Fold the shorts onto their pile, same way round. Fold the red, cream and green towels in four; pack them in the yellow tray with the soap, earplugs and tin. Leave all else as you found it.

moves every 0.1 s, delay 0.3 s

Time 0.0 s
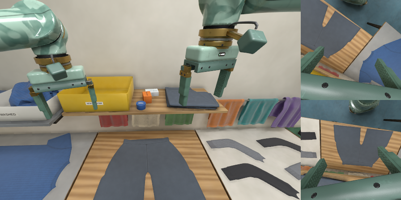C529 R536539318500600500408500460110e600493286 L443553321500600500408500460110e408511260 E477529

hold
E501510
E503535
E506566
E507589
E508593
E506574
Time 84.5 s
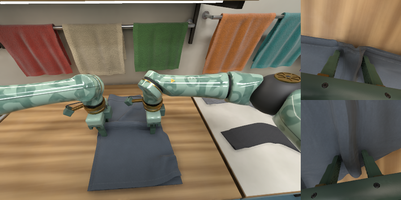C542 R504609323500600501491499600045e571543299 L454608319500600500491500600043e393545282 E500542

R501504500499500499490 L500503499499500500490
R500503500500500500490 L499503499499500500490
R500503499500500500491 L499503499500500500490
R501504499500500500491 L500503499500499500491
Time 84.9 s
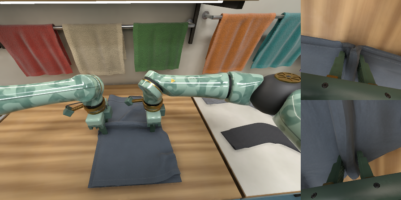C542 R504609323500600500491500600019e571543299 L454608319500600500491500600021e393545282 E500542

R501504499499500500494 L499503499499499500493
R501503499499500500494 L499503499499500500494
R500504499500500500495 L499503500500500501495
R500504499500500500495 L499503499500500501495
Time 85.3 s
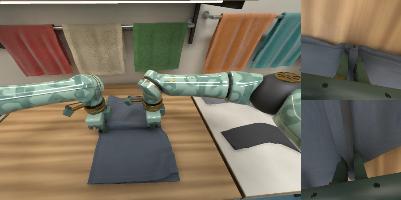C542 R504608323500600501491499600010e571542299 L455608319500600501491500600011e393545282 E500542

R500504499
R500503499
hold
hold
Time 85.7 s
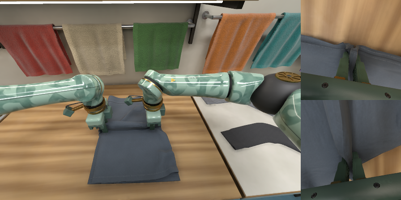C542 R504608323500600501491499600008e571542299 L455608319500600501491499600010e393545282 E500542

hold
hold
R500503500
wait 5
R500499499 L499499499499500500500
R501494498 L499494499
R501487497500500499500 L499486497
R501481496 L499480496
R501478494501500500500 L500478494501501500500
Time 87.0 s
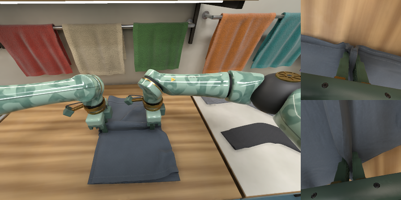C542 R504607323500600500491500600007e572541298 L455608319500600500491500600010e393544281 E500542

R502479494503500500500 L500479494502501500500
R502479493504500500500 L500479493504500501500
R502479491504501500500 L499479491504499501500
R502480489504500500500 L500480489504500501500
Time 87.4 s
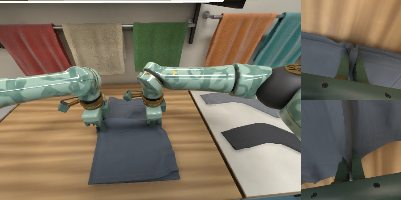C542 R504600321500600501491498600007e573536298 L455600317500600501492499600009e392539280 E500542

R502480488505500500500 L500480488504500501500
R503481487504500500500 L500481487504500501500
R503482486504500500500 L500482486504500501500
R503486488503500500500 L500486487503500501500
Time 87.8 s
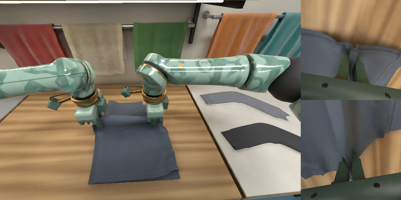C542 R505591317499600508491492599007e576531297 L455591313500600507492493599009e390534278 E500542

R502490491502500499500 L500490491502500501500
R501495495 L499495495
R501498498
hold
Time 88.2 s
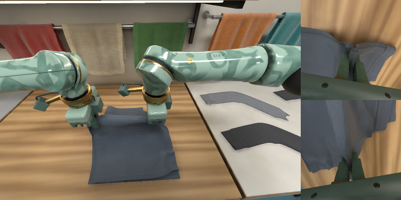C542 R505585312499599513491487599007e577527296 L456585308499599512492488599009e388530276 E500542

L499499500
R502499499501501500500
L499499499
R501496497 L500496497501500500500
R501492494 L500492494
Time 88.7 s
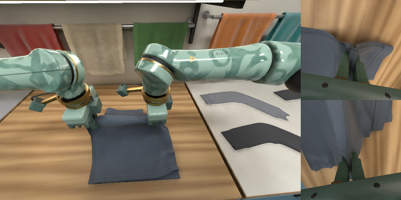C542 R505584311499599514491486599007e577526296 L456584307499599513492487599009e388529276 E500542

R501487490501500500500 L500487490502499501500
R502484488502500500500 L501483488502499501500
R502479487502500500500 L502479486502500501500
R501476486502500500500 L502476486502500500500
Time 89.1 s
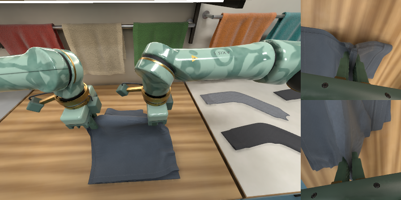C542 R505582310499599514492486599007e578524295 L456582306499599514492486599009e388527275 E500542

R501475487 L501474487502500500500
R501474488501500500500 L501473488
R501473490501500500500 L501473490501500501500
R501473491501500499500 L502473491
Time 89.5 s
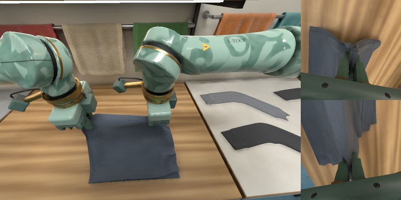C542 R505573304498599517491483598007e579519294 L457573300499599517491483598009e387521272 E500542

R501472492501500499500 L501472491
R500472492 L501472492501499500500
R500473494501500500500 L501473494
R501477496 L500477496
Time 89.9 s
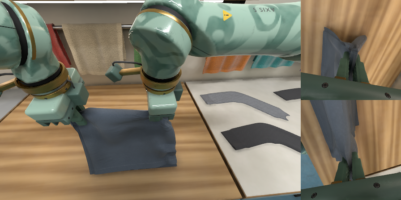C542 R506562301498598518491482598007e578511291 L457562296498598519492481598009e388513270 E500542

R501482497 L500482498
R500488498e500496498 L500487498
R500493499e500500500 L500493499
hold
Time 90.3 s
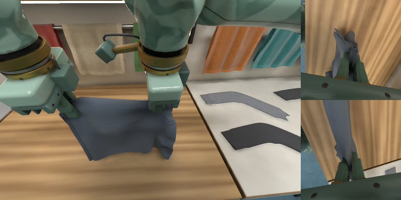C542 R506551298498598519491481598007e578505288 L457551294498598519491481598009e389507267 E500542

hold
hold
hold
hold
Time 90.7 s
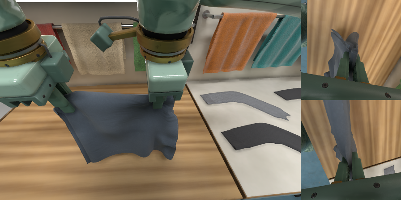C542 R506548298498598519491481598007e578505288 L457549294498598519491481598009e389506266 E500542

L500500499
L500500499
hold
hold
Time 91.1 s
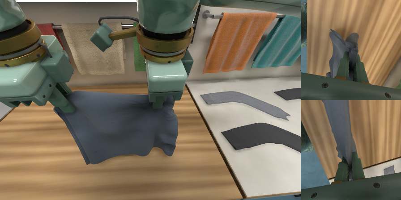C542 R506548298498598519491481598007e578505288 L457549294498598519491481598009e389506266 E500542

hold
hold
hold
hold
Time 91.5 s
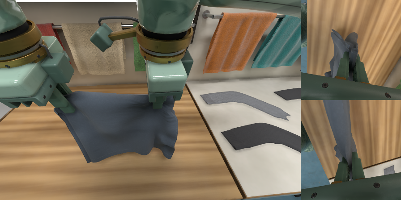C542 R506549298498598519491481598007e578505288 L458549294498598519491481598009e389506266 E500542

hold
hold
hold
hold
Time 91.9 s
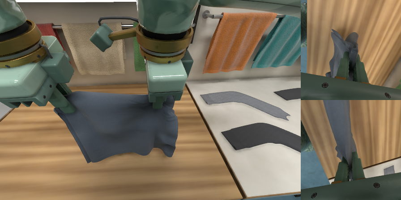C542 R506549298498598519491481598007e578505288 L458549294498598519491481598009e389506266 E500542

hold
hold
hold
hold
hold
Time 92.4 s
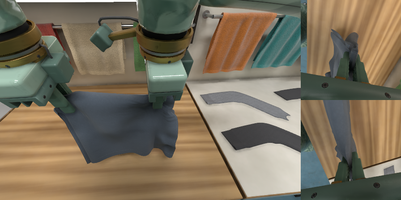C542 R506549298498598519491481598007e578505288 L458549294498598519491481598009e389506266 E500542

hold
R500498499501500500500e500497499 L500498499e500498499
R500494499e501492496 L500494499e500494498
R500490498e501488494 L500490498e501490496
R501487498e501485493 L500487498501500500500e501487495
R501485499e501482492 L500485498e501485495
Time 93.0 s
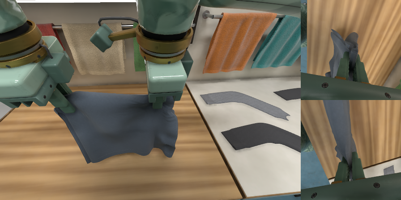C542 R506549298498598520491480598007e578504288 L457549294498598519491481598009e389506266 E500542

R500481499e500478490 L500481498e501481494
R500478498e500476489 L500478498e502478493
R500475499e500473488 L500475499e503476492
R500473499501500500500e499473488 L500473499e503475491
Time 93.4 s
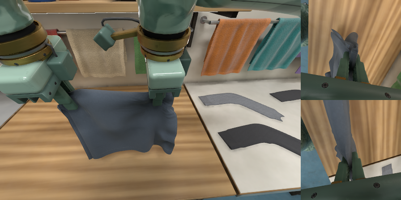C542 R506549302498598520491480598007e578504288 L457550298498598520491480598009e390506268 E500542

R500472499e499473488 L500472499e503475492
R500474499e499475489 L500474499501500500500e503476493
R500477499e499477491 L500478499e502478494
R500478499e499476491 L500478499e502478494
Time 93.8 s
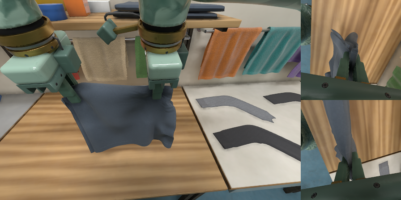C542 R506548307498598520491480598007e578502288 L457548303498598520491480598009e391505269 E500542

R500475500e499474490 L500475500e503476494
R500475499e499475490 L500475500e503476494
R500478498e499478492 L500479499e502479495
R500479500e499478493 L500479499e502479495
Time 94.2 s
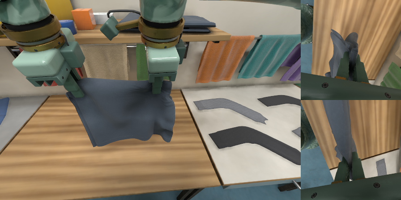C542 R506548312498598520491480598007e577501289 L457548308498598520491480597009e392505271 E500542

R500477500e499476492 L500477499e502477494
R500476499e498475492 L500475499e503476494
R500477499e498477493 L500477499e503478495
R500479500e499478493 L500479500e502479496
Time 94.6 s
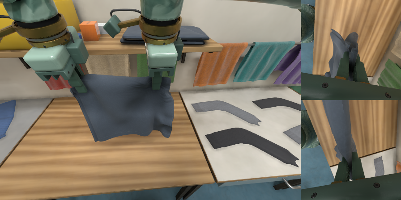C542 R506548316498598520491480598007e577501290 L457548312498598520491480597009e393506273 E500542

R500478500e499477493 L500478500e502478496
R500477499e499477493 L500477500e502478496
R500477499e498478494 L500477499e503478496
R500478500e498478494 L500478499e502479496
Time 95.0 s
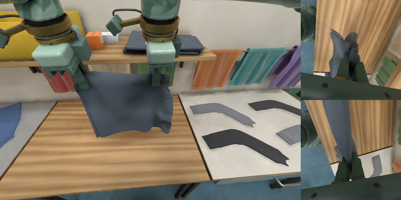C542 R506548320499598520491480598007e576501291 L457549316498598520491480597009e393506275 E500542

R500478500e499478494 L500478500e502478496
R500479499e499479495 L500480499e502479497
R500478499e499478495 L500479499e502479497
R500477500e498477494 L500477500e502478497
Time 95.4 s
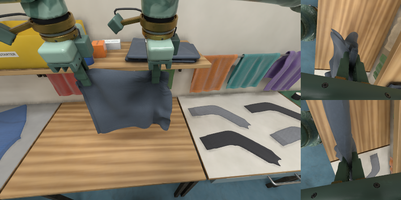C542 R506548323498598520491480598007e575500292 L457549319498598520491480597009e394506277 E500542

R500478500e499478495 L500477500e503478497
R500479499500500500500e499479495 L501478499e502479497
R500479500e499479496 L501479499e502479498
R500479500e499478496 L500479499e502479498
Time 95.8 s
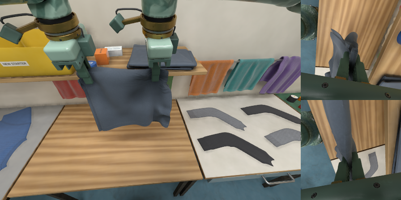C542 R506549326498598520491480598007e575500292 L457549322498598520491480597009e395506278 E500542

R500478499e499477496 L500478500500500500500e502478497
R500478499e499478496 L500478500e502478498
R500477500e499478496 L500478499e502478498
R501477500e499478496 L500477499e501478498
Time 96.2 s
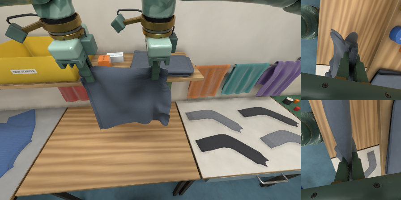C542 R505549329499598520491480598007e574500293 L457549325498598520491480597009e396506280 E500542

R500478499e499478496 L500478500500500500500e502479498
R500480499e499479497 L500479500e502480499
R500479500500500500500e499479497 L500479499e501480499
R500478500e499478497 L500479500e501479498
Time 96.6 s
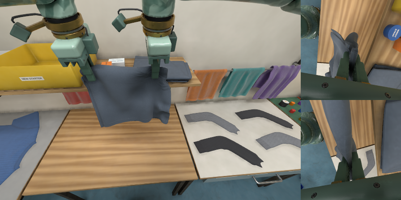C542 R505549331498598520491480598007e574500293 L457549327498598520491480598009e396506281 E500542

R500479500e499479497 L500480500e501479499
R500482500e500480498 L500481499e501481499
R500484499e500481499 L500484499e500482500
R501488499e500485500 L500488499e500485500
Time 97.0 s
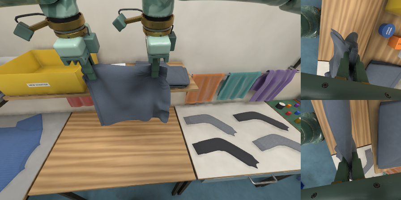C542 R505549332499598520491480598007e573501294 L457550328498598520491480598009e397508281 E500542

R501491500e500490499 L500491499e500491500
R500494500e500494499 L500494500e501495500
Re500497499
L500498500500500500500
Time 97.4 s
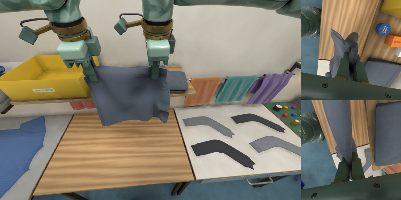C542 R506551333499598520492480598007e573501295 L457552329498598520491480598009e397508282 E500542

L500499499
hold
hold
hold
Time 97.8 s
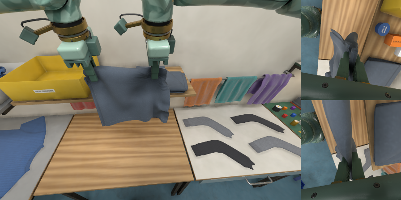C542 R505551333499598520491480598007e573501294 L457552329498598520491480598009e397508282 E500542

hold
hold
hold
hold
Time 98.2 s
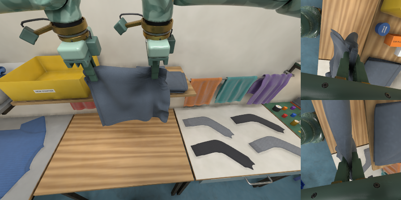C542 R505551333499598520491480598007e573501294 L457552329498598520491480598009e397508282 E500542

hold
hold
hold
hold
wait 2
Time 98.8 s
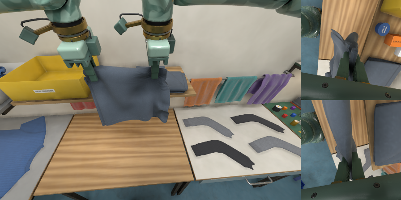C542 R505551333499598520491480598007e573501294 L457552329498598520491480598009e397508282 E500542

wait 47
R500494500501500500500 L500494500502500500500
R500488501504500501500 L500487501504500500500
R500480502507500501500 L500479502507500501500
R500473503509500501500 L500472503509500501500
R500470504510500501500 L500469503510500501500
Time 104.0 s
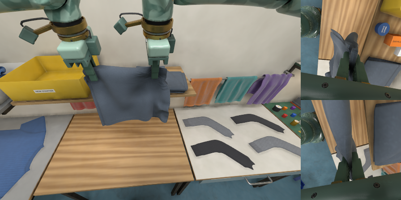C542 R505550334498598521491479597007e573499293 L457550330498598521491479597009e397507281 E500542

R500470504510500501500 L500470504510500501500
R499470504510500501500 L500470504510500501500
R499471505510500501500 L500471504510500501500
R500477503509500501500 L500476503508500501500
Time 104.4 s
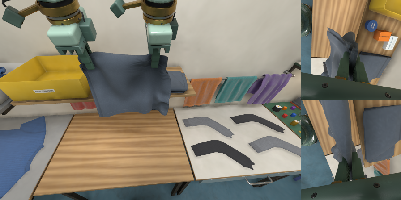C542 R505539335497594533492467594007e574494290 L457539331497594534491466594009e397502279 E500542

R500484502506500501500 L500483502505500501500
R500491501503500500500 L500491501503500500500
L500497500
hold
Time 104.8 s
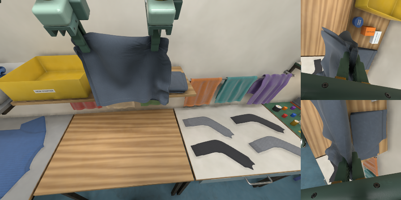C542 R505528337496589545492455589007e574490286 L457528333496589545492455589009e398498276 E500542

hold
hold
hold
hold
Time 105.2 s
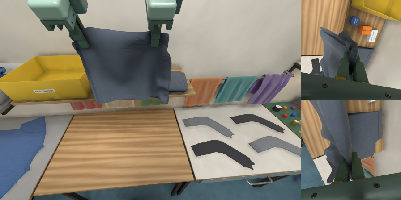C542 R505527337496589546492453588007e574489286 L457527333496588546492453588009e398498276 E500542

B502497500
B507492500
B513486500
B518481500
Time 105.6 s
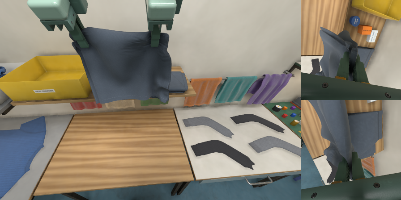C542 R505527337496588546492453588007e574489286 L457527333496588546492453588009e398498276 E500542

B522476500
B524474500
B525474500
B523475500
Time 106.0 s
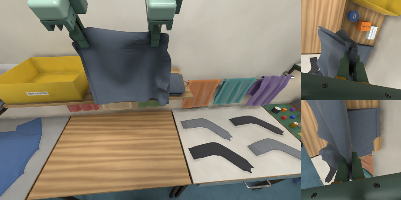C542 R505527337496589546492453588007e574489286 L457527333496588546492453588009e398498276 E500542

B520478500
B516483500
B510489500
B504495500
